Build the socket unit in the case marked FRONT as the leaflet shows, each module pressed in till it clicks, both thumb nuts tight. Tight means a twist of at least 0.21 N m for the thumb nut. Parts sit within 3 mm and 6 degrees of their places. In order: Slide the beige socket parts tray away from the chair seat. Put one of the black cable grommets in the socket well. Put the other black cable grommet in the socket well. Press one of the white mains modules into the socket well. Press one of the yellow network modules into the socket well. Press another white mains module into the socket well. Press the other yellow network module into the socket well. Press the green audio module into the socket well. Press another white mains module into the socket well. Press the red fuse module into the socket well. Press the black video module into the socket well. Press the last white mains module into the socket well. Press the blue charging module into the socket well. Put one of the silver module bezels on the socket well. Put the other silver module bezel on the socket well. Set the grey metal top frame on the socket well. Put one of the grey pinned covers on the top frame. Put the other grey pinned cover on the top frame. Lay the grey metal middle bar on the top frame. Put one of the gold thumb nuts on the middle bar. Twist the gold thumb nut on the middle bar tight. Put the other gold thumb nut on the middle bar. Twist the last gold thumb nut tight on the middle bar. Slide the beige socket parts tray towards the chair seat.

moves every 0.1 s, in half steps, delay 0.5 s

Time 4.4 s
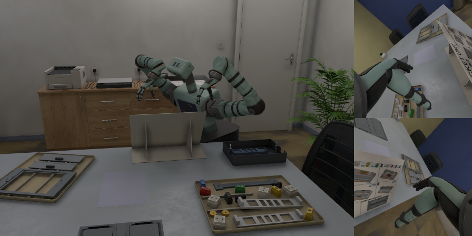C518 R456606673500600500421500439081t513490603i518589604m503590605e442563757 L536595614500600500579500562081t513510603i518411604m503410605e604604624

hold
hold
hold
Li499500500m500507500
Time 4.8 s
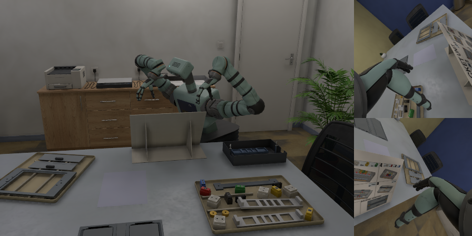C518 R456606674500600500421500439081t513490603i518589604m503590605e443563757 L536594615500600500579500562081t513510603i518411604m503410605e604604624

Li497500500m500525495
Li496500500m501545478
Li496500500m502545461
Lm501529463
Lm500511477
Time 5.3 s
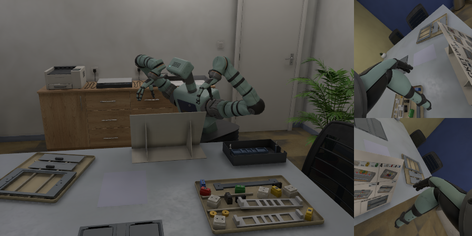C518 R456606674500600500421500439081t513490603i518589604m503590605e443563757 L536594615500600500579500562081t513510603i518411604m503410605e604604624

Lm501503493
Lm500500497
hold
L501496502
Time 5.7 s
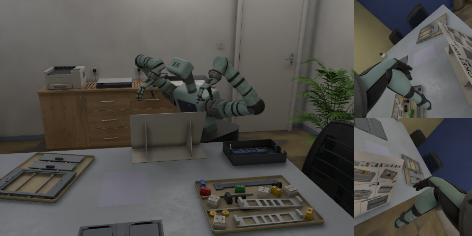C518 R456606674500600500421500439081t513490603i518589604m503590605e443563757 L536594615500600500579500562066t513510603i515411604m505453587e604604624

L500496494501500502500m500500499
L500498484505500503500
L499498474507500505500
L497500466507500505500e492512491
L495504457508498506500e490516488
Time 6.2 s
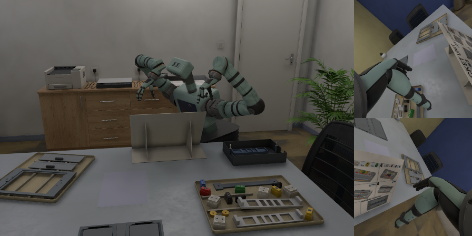C518 R456606674500600500421500439081t513490603i518589604m503590605e443563757 L536594615500600500579500562060t513511603i513412604m505463563e604604624

L493506448508498509500e490516488
L493510440508500509500e491516489
L493514433509500508500e485518486
L490520427509498508500e480520483
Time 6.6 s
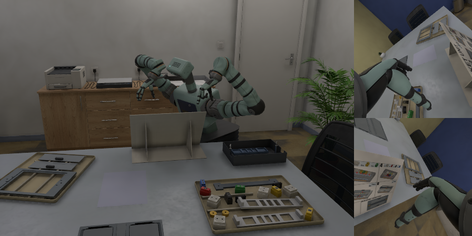C518 R456606674500600500421500439081t513490603i518589604m503590605e443563757 L536595611498600504579500562060t513511603i513412604m505463562e604605624

L488526421508498509500e476518481
L485532418505498509500e473516481
L484534416502496506500e472514482
L482538418e467512480
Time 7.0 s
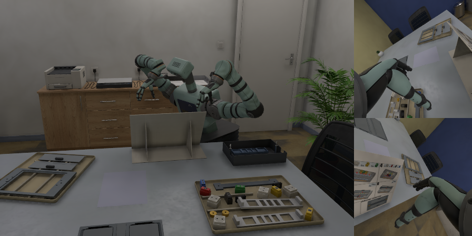C518 R456606674500600500421500439081t513490603i518589604m503590605e443563757 L534597599492599511578499562060t513511603i513412604m505463562e602608621

L482538421e462510480
L483538425494498500500e464506483
L486538428492496497500e462504483
L488530434489496493500e463498487
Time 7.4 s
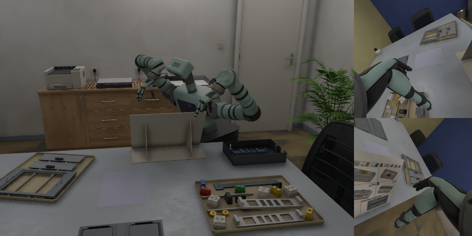C518 R456606674500600500421500439081t513490603i518589604m503590605e442563757 L531603581487597518578499562060t513511603i513412604m505463562e597612617

L491530440488496492500e464496489
L496518446486496493500e467490492
L502514453487498490500e468488493
L505510459485498489500e471492493
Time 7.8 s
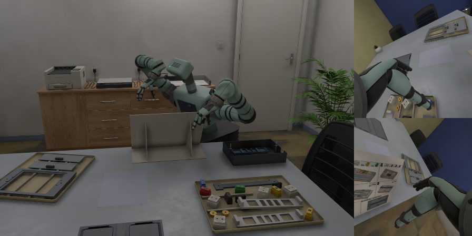C518 R456606674500600500421500439081t513490603i518589604m503590605e442563757 L527612563486597519577499564060t513511603i513412604m505463562e590613613

L505502466487496490500e479488497
L508502475488496492500e485492497
L508496482490498495500e483492496
L507498489493500495500e485498497
